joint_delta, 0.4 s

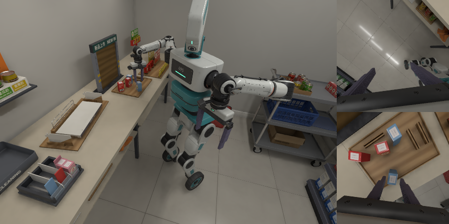R joints 85 126 -93 129 -92 83 -86, 180 -507 110, 0 0 -100, -100 2 0, 51. L joints 13 111 6 110 116 -100 21, 326 441 307, 0 0 -100, 0 -100 0, 128. Torso joints 369. Base. Camera 826 774 851, -49 -63 -60, -82 57 7

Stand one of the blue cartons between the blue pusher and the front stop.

R502492439493462453505500 L500500499500499500500500
